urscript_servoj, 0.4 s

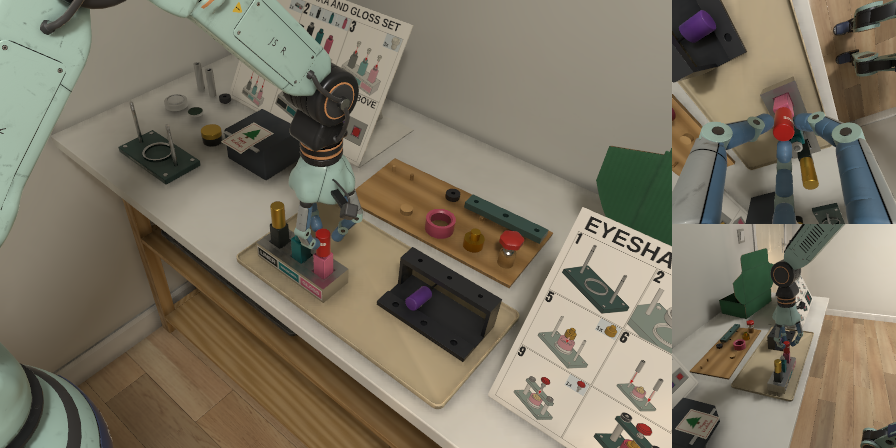R joints 0 27 105 0 40 -134, 473 1 126, 0 0 -100, -70 72 0, 26, tips 0 -21 146, 18 10 147, -18 11 146. Torso joints 284. Base. Camera 50 -519 766, 48 55 -68, 76 -65 0
servoj([-0.0032, 0.4780, 1.8346, -0.0017, 0.7029, -2.3392])
rq_move(208)
set_thumb([0.000, -0.021, 0.146])
set_index([0.018, 0.010, 0.147])
set_middle([-0.018, 0.011, 0.146])
set_torso([0.284])
set_base([0.000, 0.000, 0.0000])

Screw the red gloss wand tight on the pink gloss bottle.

servoj([-0.0032, 0.4780, 1.8346, -0.0016, 0.7029, -2.3532])
rq_move(212)
set_thumb([0.000, -0.019, 0.146])
set_index([0.016, 0.009, 0.147])
set_middle([-0.018, 0.011, 0.147])
